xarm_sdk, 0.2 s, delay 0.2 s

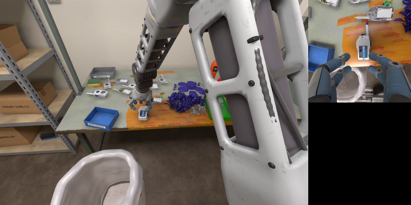R 847 220 119, 28 11 -95, -8 -99 -14, 44, tips 18 -30 146, 18 30 146, -18 30 147, -18 -30 147. Camera 312 185 604, 75 -5 -66, -6 -100 0
arm.set_servo_cartesian([846.7, 220.1, 119.5, -171.6, -15.3, -7.1])
arm.set_gripper_position(295)
arm.move_thumb(18.4, -29.9, 146.4)
arm.move_index(18.4, 29.8, 146.5)
arm.move_middle(-18.4, 29.8, 146.6)
arm.move_ring(-18.4, -29.8, 146.8)

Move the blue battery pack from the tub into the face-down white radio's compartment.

arm.set_servo_cartesian([843.8, 221.5, 123.8, -170.7, -16.9, -7.4])
arm.set_gripper_position(293)
arm.move_thumb(18.4, -30.1, 146.5)
arm.move_index(18.4, 30.0, 146.4)
arm.move_middle(-18.4, 29.5, 146.7)
arm.move_ring(-18.4, -29.9, 146.7)
